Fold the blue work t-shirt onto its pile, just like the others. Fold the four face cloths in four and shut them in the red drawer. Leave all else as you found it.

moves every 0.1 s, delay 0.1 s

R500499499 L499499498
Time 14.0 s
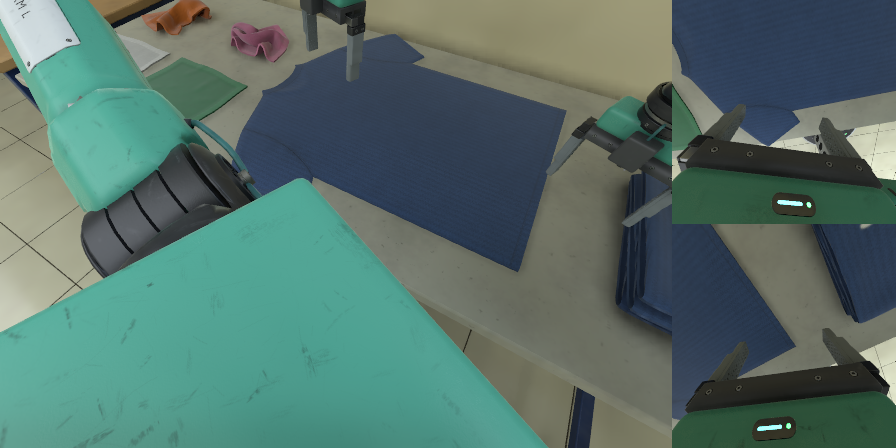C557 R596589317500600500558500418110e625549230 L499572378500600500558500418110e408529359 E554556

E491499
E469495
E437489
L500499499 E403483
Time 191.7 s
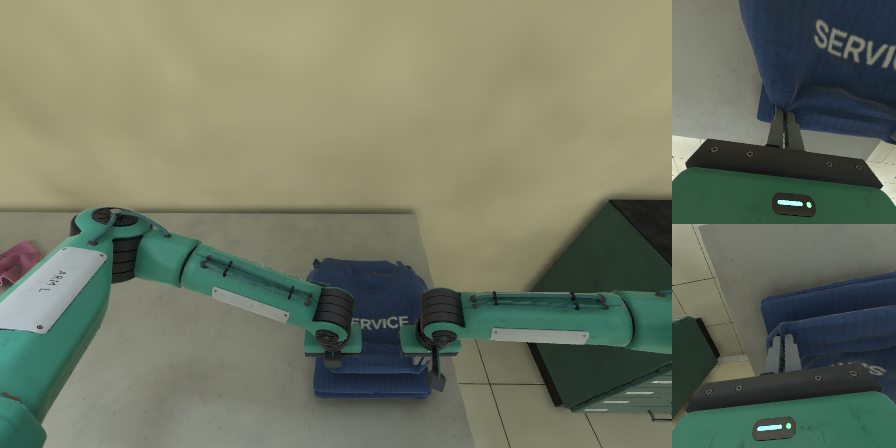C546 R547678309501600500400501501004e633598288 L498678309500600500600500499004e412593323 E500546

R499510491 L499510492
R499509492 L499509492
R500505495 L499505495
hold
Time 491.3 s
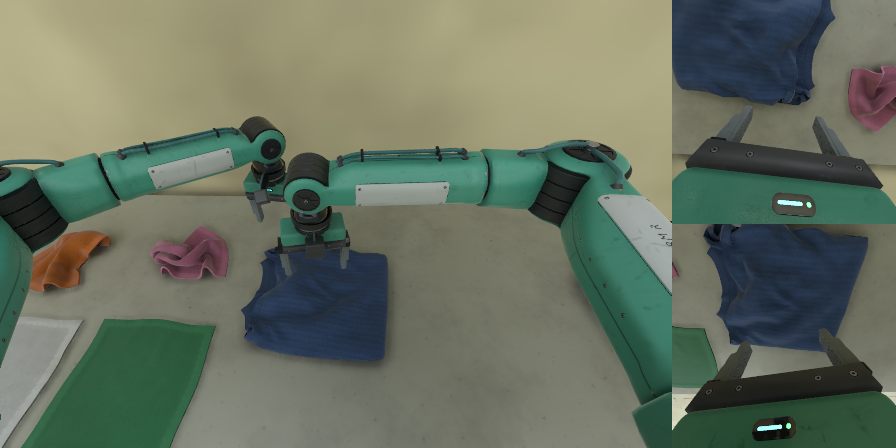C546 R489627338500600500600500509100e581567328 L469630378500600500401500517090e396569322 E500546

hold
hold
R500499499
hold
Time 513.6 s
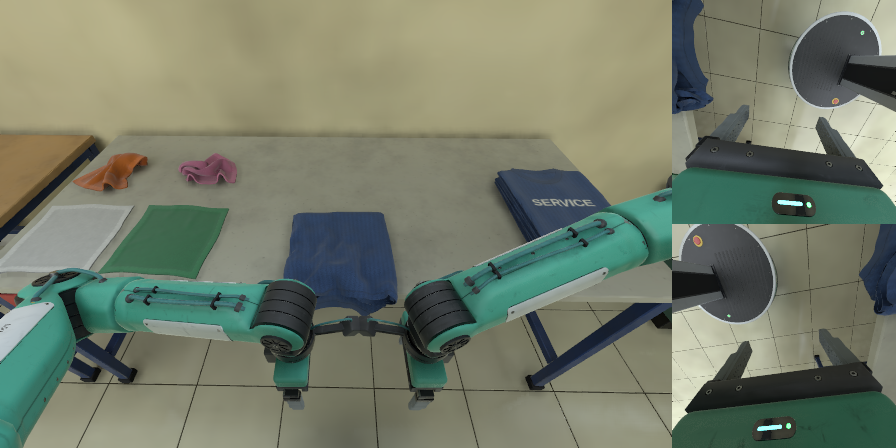C546 R534647294500600500502500600100e619563310 L483648295500600500498500400100e393610305 E500546

B459496500
B469497500
B478498500
B489499500
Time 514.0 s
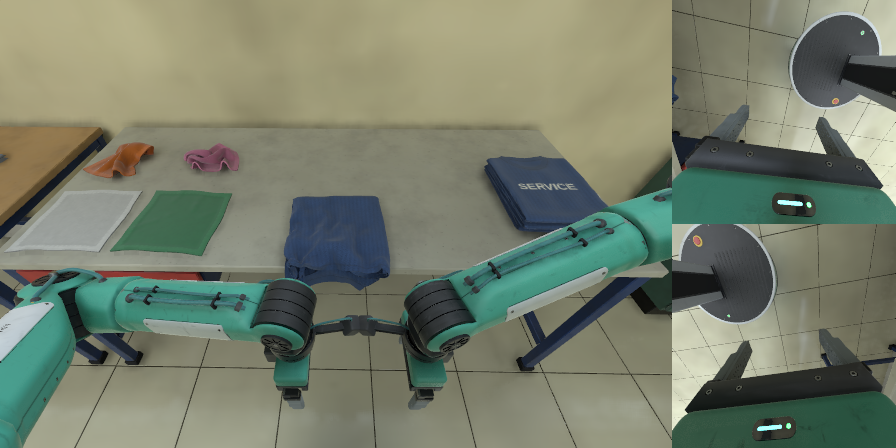C546 R534648295500600500502500600100e619563313 L483648296500600500498500400100e393610307 E500546

hold
hold
hold
hold
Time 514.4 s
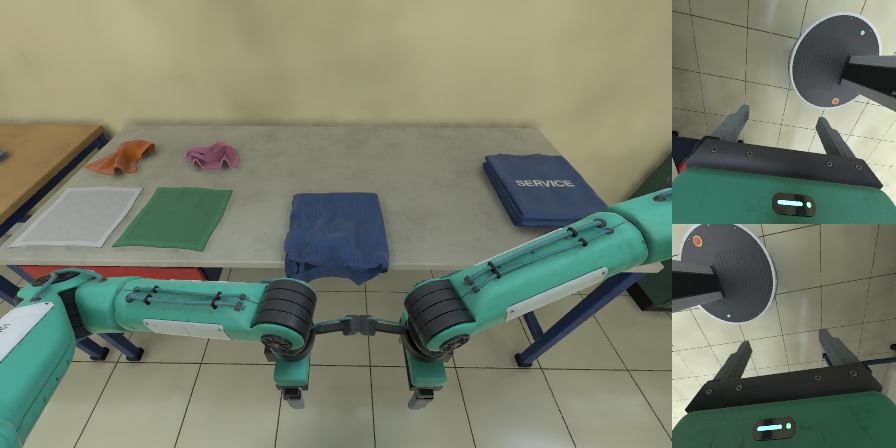C546 R534648294500600500502500600100e619563312 L483648295500600500498500400100e393610307 E500546

hold
hold
hold
R499500501501500500500 L499500501501500500500
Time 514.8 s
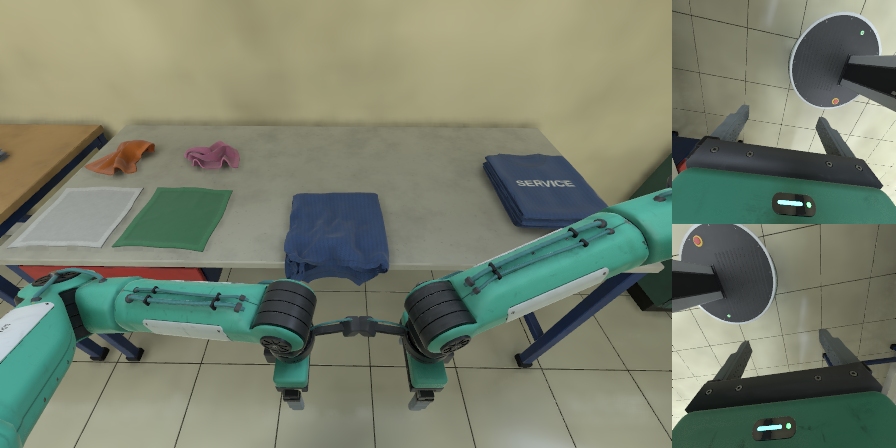C546 R534647294500600500502500600100e619563312 L483648295501600500498500400100e393610307 E500546

R496501508506500500500 L495501508506500500500
R493502516512500500500 L491502516512500500500
R491504521515500500500 L489504521515500500500
R491504522516500500500 L488504522516500500500
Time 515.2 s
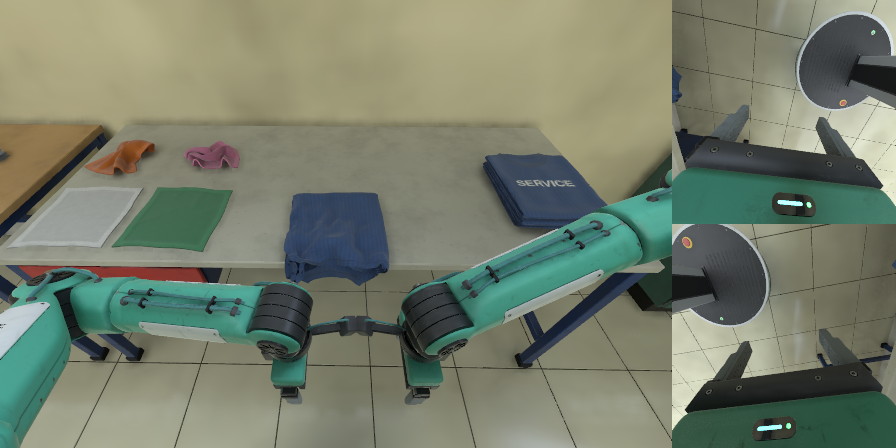C546 R532648298500600508502492600100e617564314 L482648298500600508498508400100e391609306 E500546

R492505521516500500500 L489504521516500500500
R492505521516500500500 L490504521516499500500
R493505521516500500500 L491505521516499500500
R493504520516499500500e486507507 L491505521515500500500
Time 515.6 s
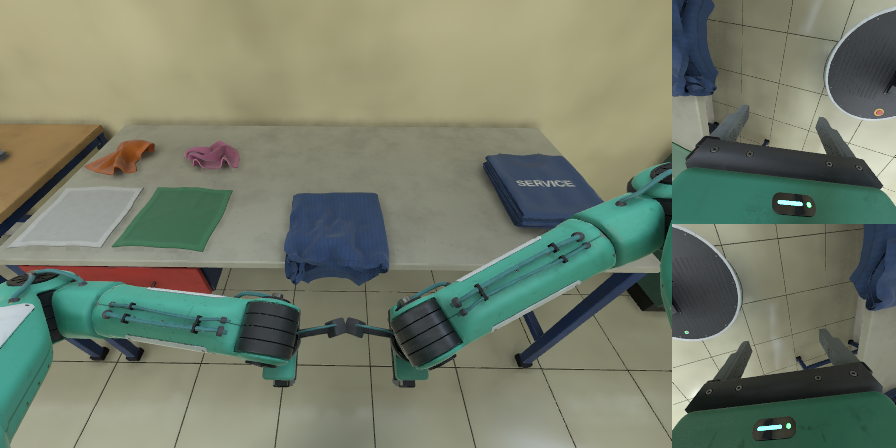C546 R529651308501594533502467594100e610569318 L477651309501594533499533406100e385606304 E500546

R494505520515499500500e486507506 L492505520515500500500
R495505521515500500500e487509505 L493505520516500500500
R496506520516500500500 L495505520516500500500
R497505520516500500500 L496505520516500500500
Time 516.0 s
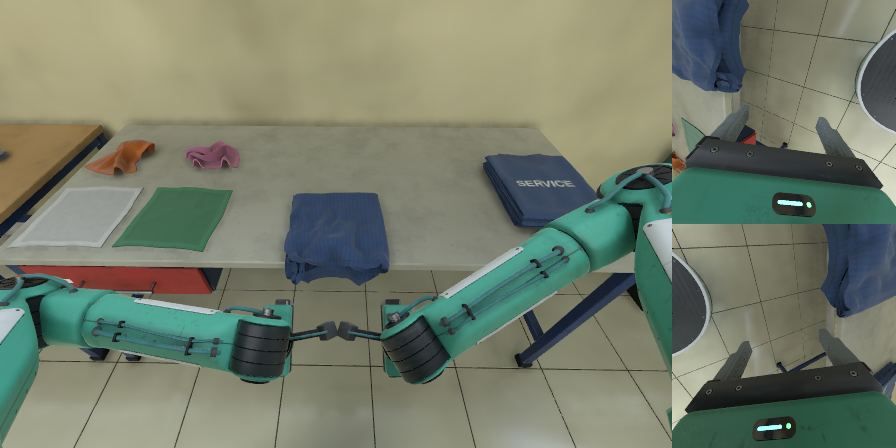C546 R526653317501585553501447585100e605572320 L474653318501585553499553415100e382606301 E500546

R498505520516500500500 L497505520515500500500
R498505520516500500500 L498506519515500500500
R499506519515499500500e496517498 L499506519515500500500
R500506519515499500500e502524493 L500506519515500500500
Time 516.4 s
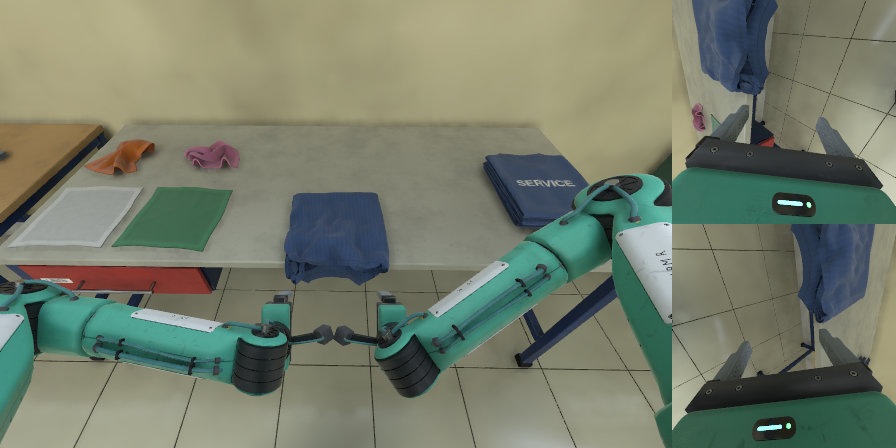C546 R525655326501570571501429570100e601578320 L473656327501571571499571429100e381608300 E500546

R501507519515500500500e506529490 L501506520515500500500
R501507519515500500500e505529489 L501507519515500500500
R500507519515500501500e505527489 L500507519515500500500
R500507519515500500500e504527488 L500507518515500500500
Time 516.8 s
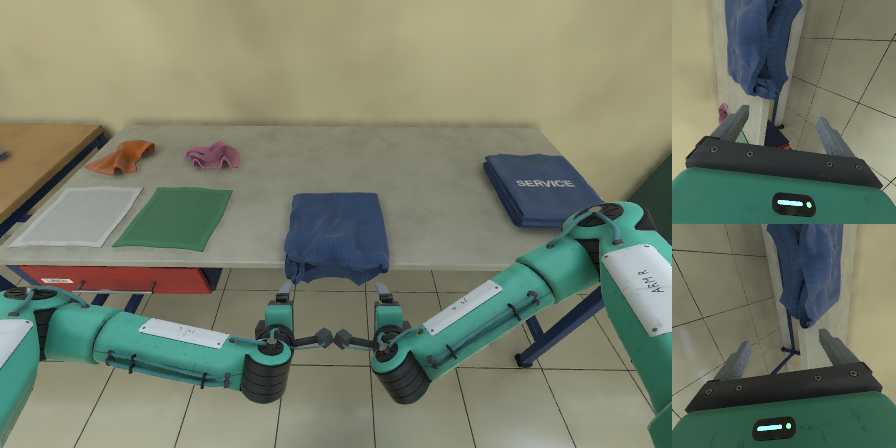C546 R526659335501554584500416554100e603590316 L473659335501554584499584446100e383611299 E500546

R500507518515500500500e504527488 L500507518515500500500
R500507518515500500500e503526487 L500507519515500499500
R500507518515500500500e502525487 L500508519515500500500
R500507518515500500500e501525487 L500508518515500500500
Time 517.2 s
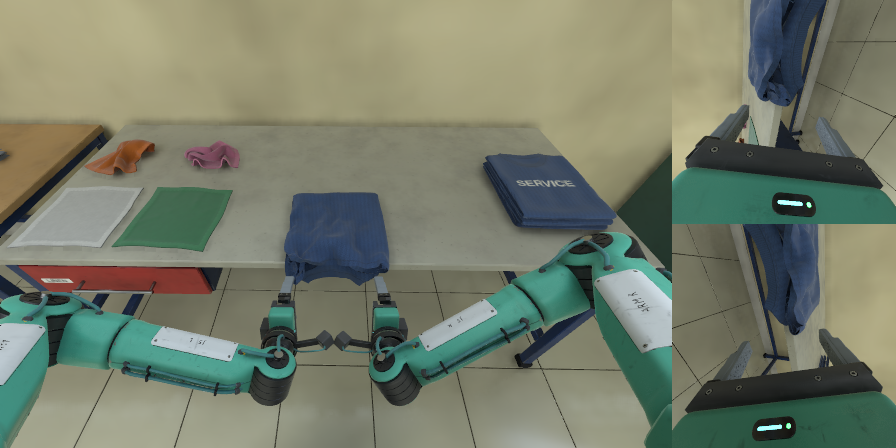C546 R526662342501537593500407537100e604599312 L473662342501537593499593463100e385613299 E500546

R500508517515499500500e500525486 L500508518515500500500
R500508518515499501500e498523487 L500508518514500500500
R500509518515500501500e493519491 L501508517514500500500
R500509516514500500500e491519492 L500508516514500500500
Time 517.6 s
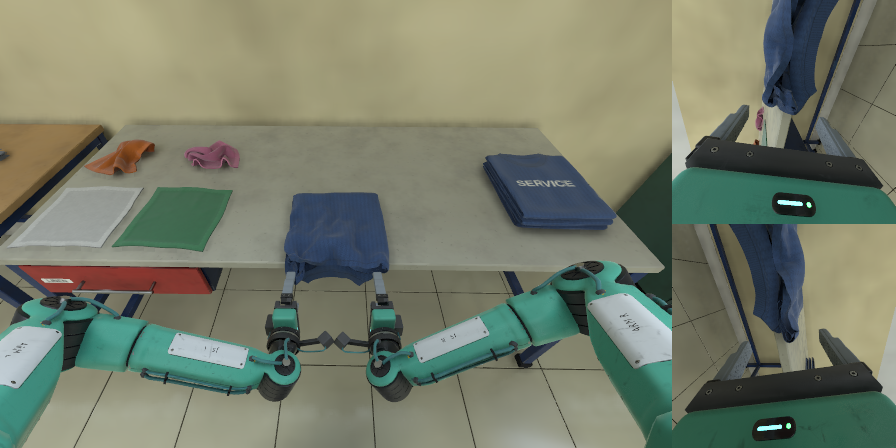C546 R526666351501514599500401514100e603611306 L473666352501514599500599486100e390618299 E500546

R499505509509500500500e495512494 L500505510509500500500
R500501502 L500501503
hold
hold
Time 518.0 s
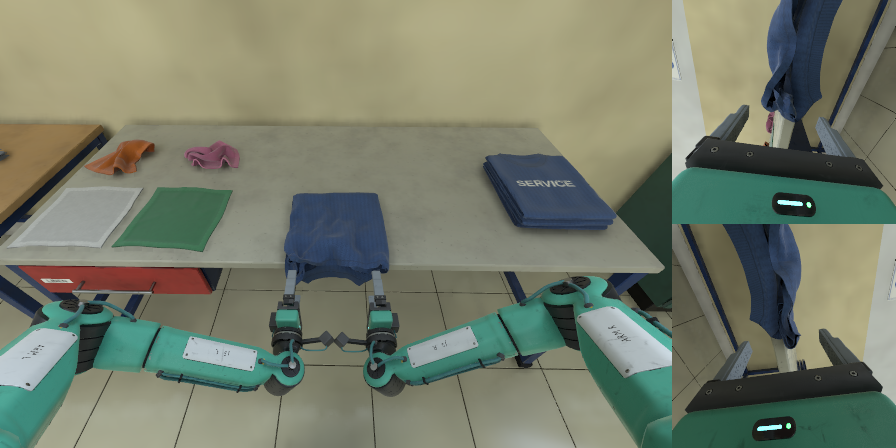C546 R526668355501503600500400503100e602614304 L473668355501503600500600497100e393620299 E500546

hold
hold
R501499500 L500499500
R501499500 L500499500
hold
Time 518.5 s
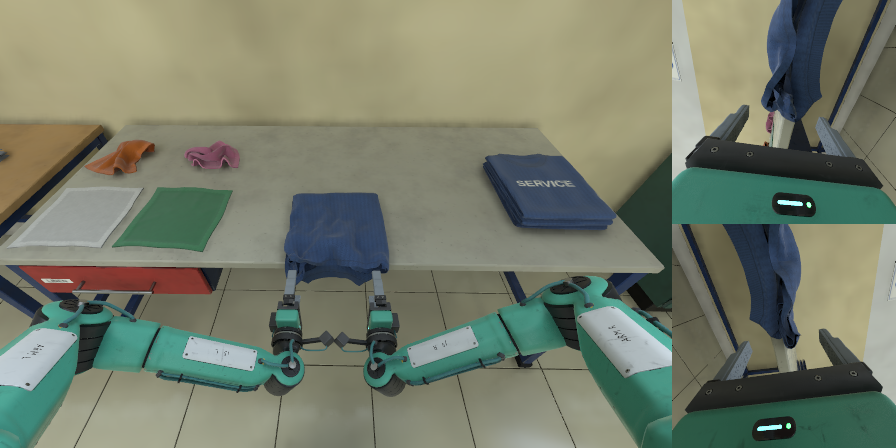C546 R526668355501503600500400503100e602614304 L473668355501504600500600496100e393619299 E500546

hold
R500504504500500500505 L499504504500500500505
R499508508500500499510 L498508508501500499510
R498508511 L498508511
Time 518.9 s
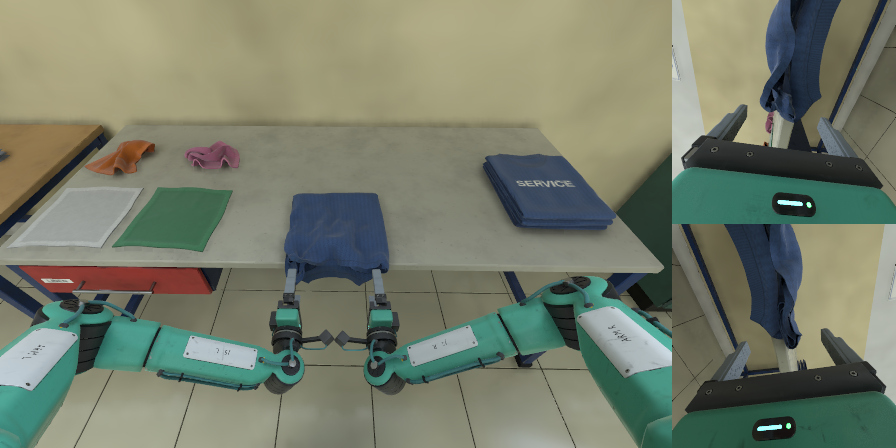C546 R526670357501503600500400503110e601615304 L473670357501503600500600497110e393620299 E500546

R498506512 L499505511e505499505
R499503513 L499503512
R500501514 L499501514
R500499515 L499499516
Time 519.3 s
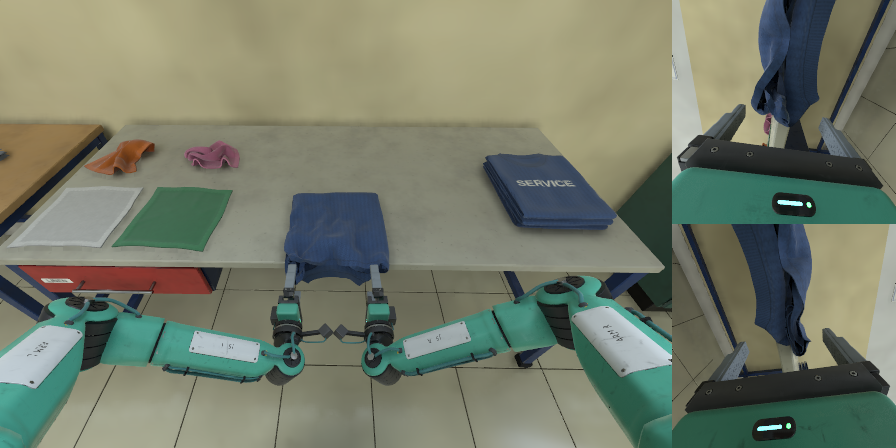C546 R525671362501503600499400503110e600615305 L472671362501503600500600497110e394619300 E500546

R500499516 L500499517
R499499517e495495506 L500499518
R500500517e494495506 L500499517
R500499510 L500499511
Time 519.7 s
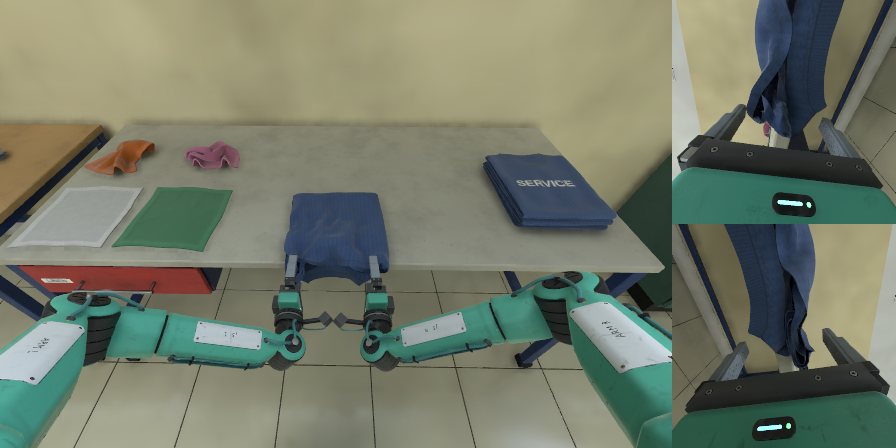C546 R525671370501503600500400503110e598613307 L472671370501503600500600497110e396618302 E500546

R500499503
hold
hold
hold
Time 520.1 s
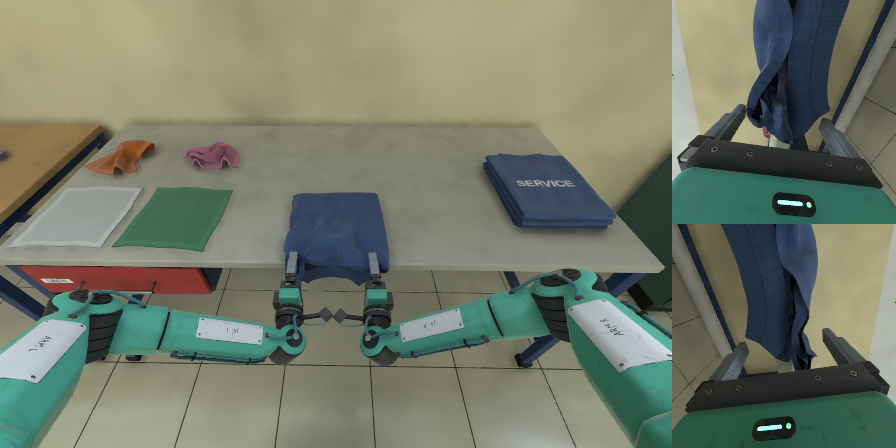C546 R525671371501503600500400503110e598613307 L472671371501503600500600497110e396618302 E500546

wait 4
R500497499500500500491 L500498499500500500492
R500495499 L500496499
R500494499500500500490 L500494499500500500483
R500494499 L500493499
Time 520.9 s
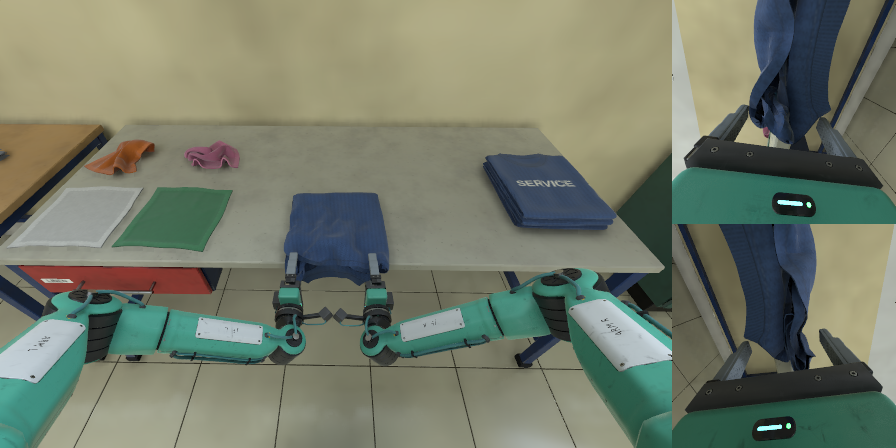C546 R525670371501504600500400504092e598612307 L472671371501503600500600497093e396617302 E500546

R500493499500500500492 L500493499500500500491
R500493499 L500493499
R500493499500500500491 L500493499500500501490e500495504
R500494499 L500494500
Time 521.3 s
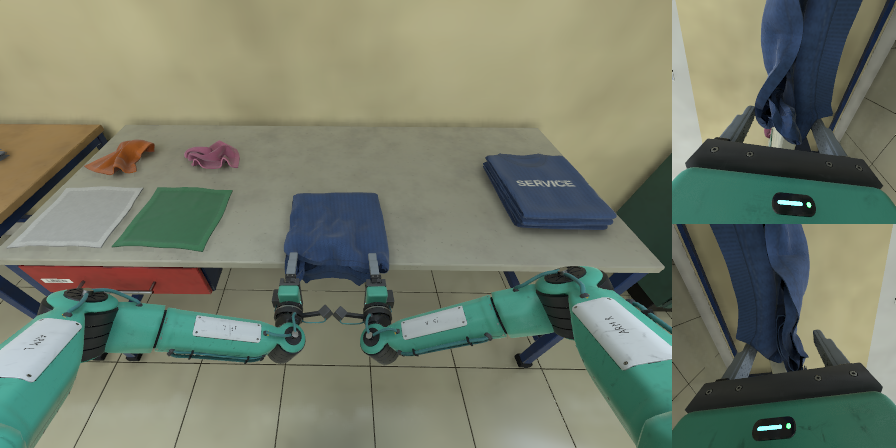C546 R525668371501504600500400504084e599612307 L472668371501503600501600497084e395617303 E500546

R501494499501500501491 L500494500500500500492
R501493499 L500494499
R500493499500500500491 L500493499500499500492
R500493499 L500493499
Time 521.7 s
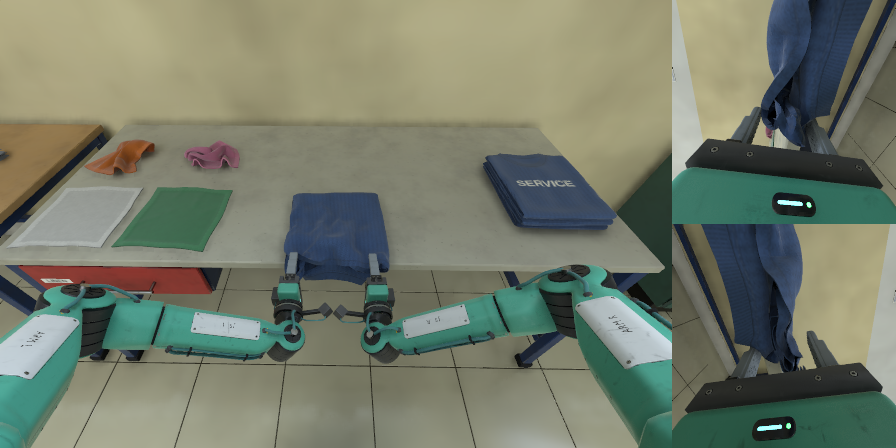C546 R525666370501503600500400503057e600610308 L472666371501504600500600496058e394615303 E500546

R500493499500500500492 L500493499500500500490
R500493500 L499493499
R500493499500500500491 L500493499500500500492
R500493499 L500493499
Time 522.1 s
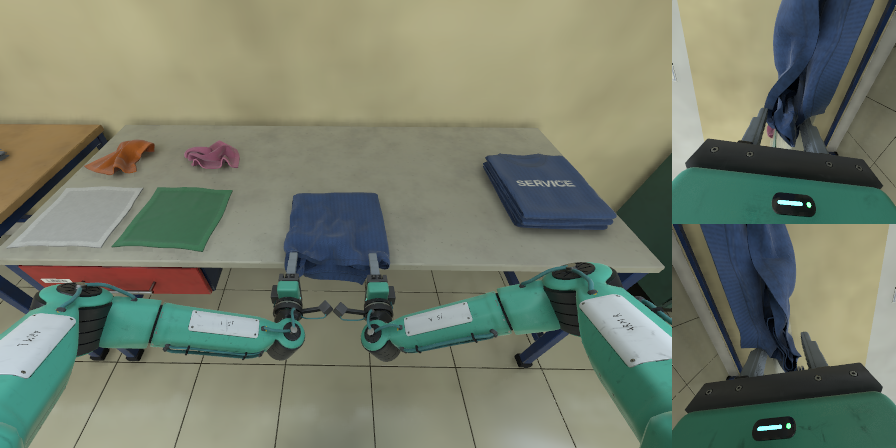C546 R525663371501504600500400504040e601609308 L472663371501504600500600496040e393614304 E500546

R500495499 L500495499
hold
Re497498503
hold
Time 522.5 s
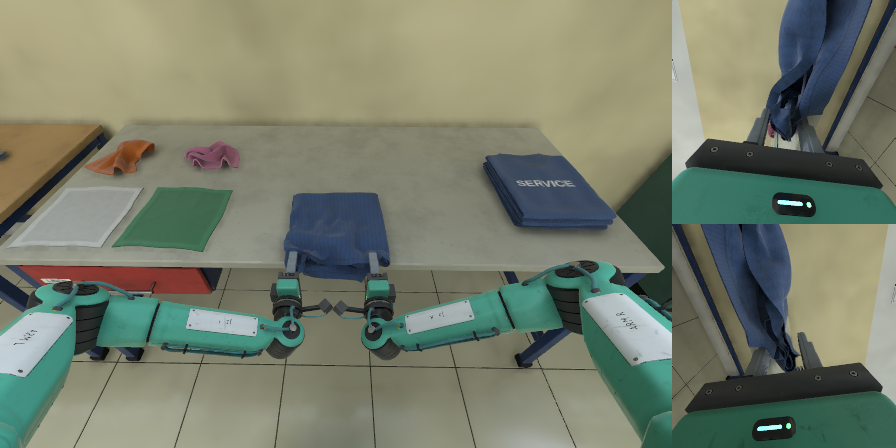C546 R525662370501504600500400504040e601608308 L472662371501504600500600496040e393614304 E500546

hold
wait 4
L501498498
hold
L500499499
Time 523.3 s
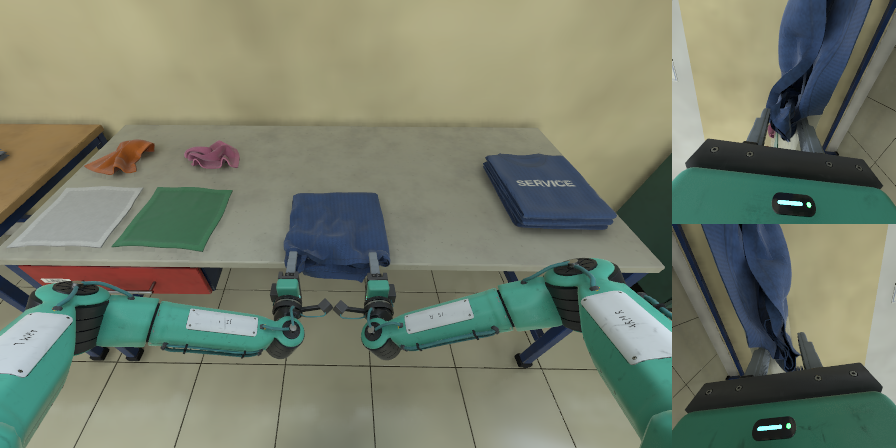C546 R525662370501504600500400504040e601608309 L472662371501504600500600496040e393613304 E500546

hold
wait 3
R500498502 L500499503500500500497
R500498504501500500497 L500499507
R500499505 L500499508
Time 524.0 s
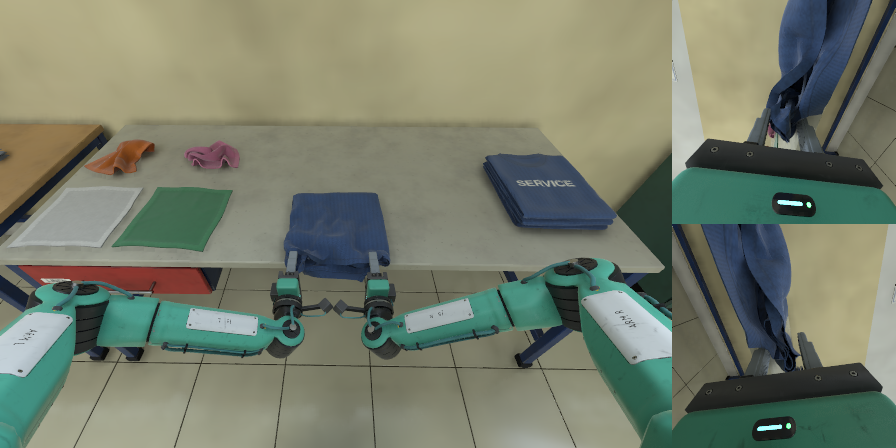C546 R525662371501504600500400504040e601608309 L472662372501504600500600496037e393613304 E500546

R500499504 L500499507500500500497
R500499503 L501499505
R500499502500500500490 L501499503501501500493
L500500501
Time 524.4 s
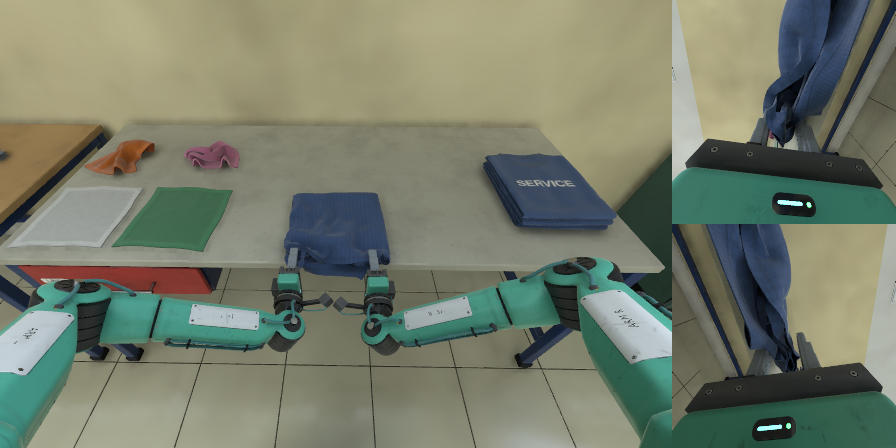C546 R525662373501503600500400503027e601608309 L472662375501504600500600496027e394613304 E500546

R500500500500500500490 L499501500500500500490e502498503
R500501499 L500501499
R500502499500500500492 L500501499500500500492
R500502499 L500502499
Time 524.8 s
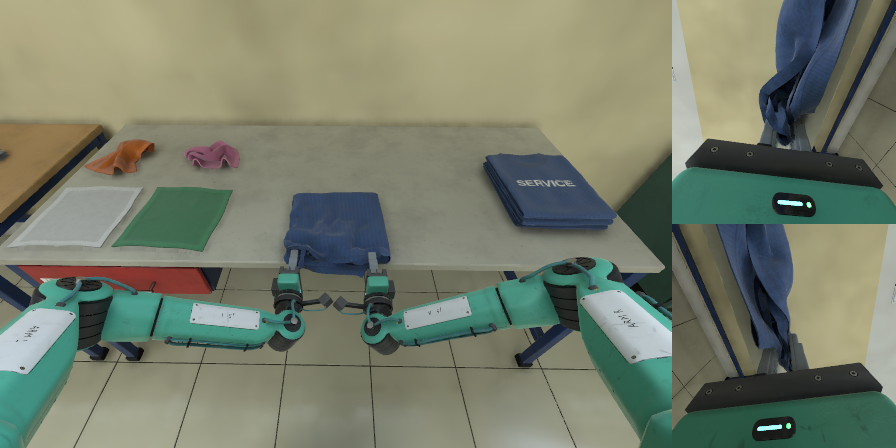C546 R525662373501503600500400503010e601608309 L472662375501504600500600496010e394613305 E500546

R500502499500500500495 L500502499500500500495
R500501499500500500495 L500501499500500500495
R500501499
R500500499 L500500499
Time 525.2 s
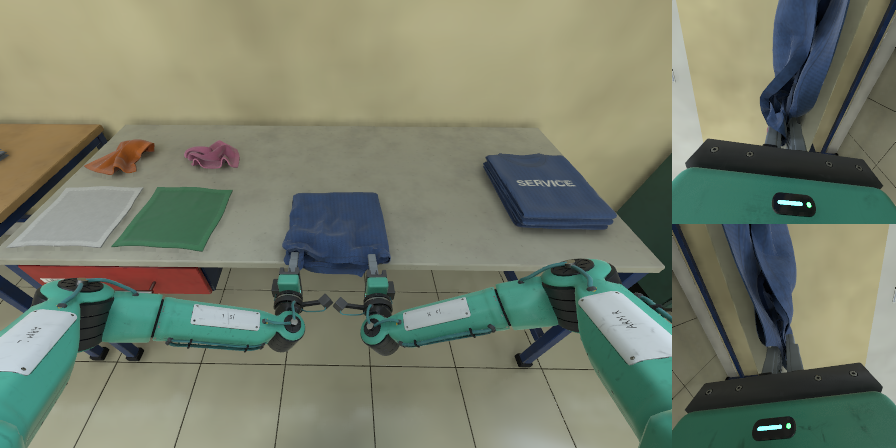C546 R525663373501503600500400503007e600609309 L472663375501504600500600496008e394613305 E500546

hold
hold
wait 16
L500496499498500500505
L500493499496500500519
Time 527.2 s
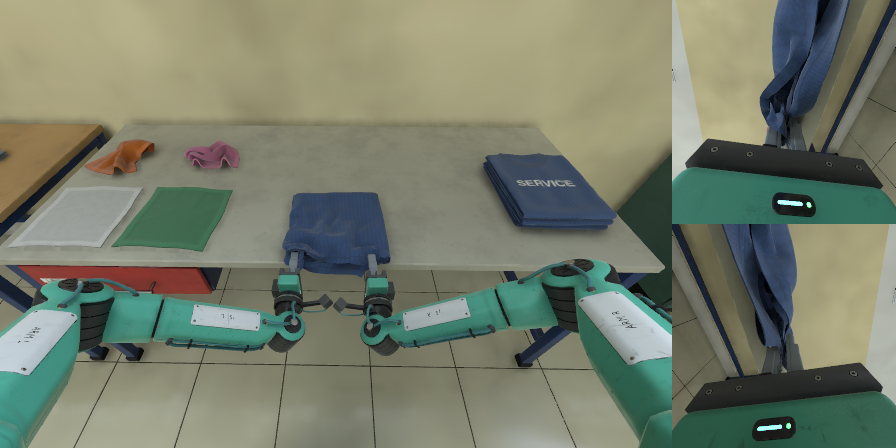C546 R525663373501503600500400503007e600609309 L472664375501504600500600496012e394613305 E500546

L500491499496500500500
L501492500496500500513
L501493500495500500500
L500494500495500500508
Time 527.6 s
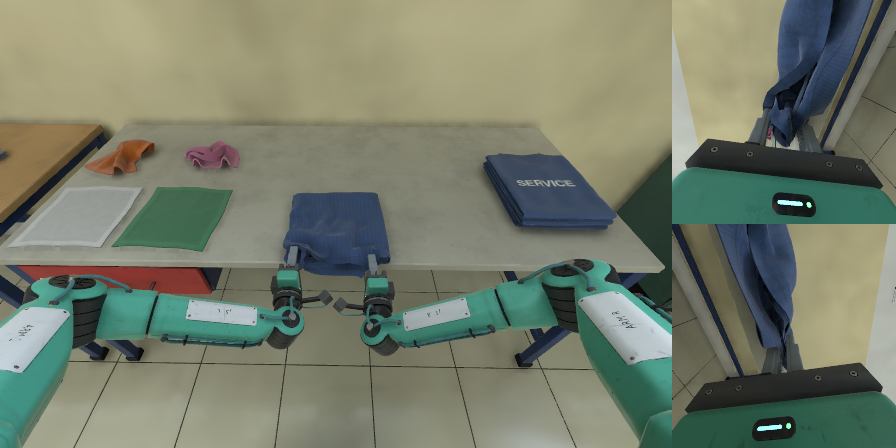C546 R525663373501503600500400503007e600609309 L472661375501510599500599490040e392610306 E500546

L500494500493500500500
L500494501491500500507
L500494502489500500500
L500495503489500500508
